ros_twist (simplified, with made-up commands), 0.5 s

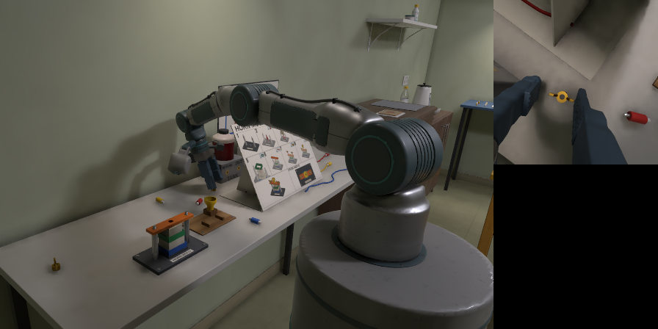R 747 -98 29, -23 -23 -95, -56 83 -7, 51. Base. Camera -284 595 542, 73 -60 -33, -62 -78 5

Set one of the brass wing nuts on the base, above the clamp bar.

twist: {linear: {x: 0.003, y: -0.002, z: -0.017}, angular: {x: 0.00, y: 0.00, z: 0.00}}
gripper: {position: 0.051}
cmd_vel: {linear: {x: 0.000, y: 0.000}, angular: {z: 0.000}}
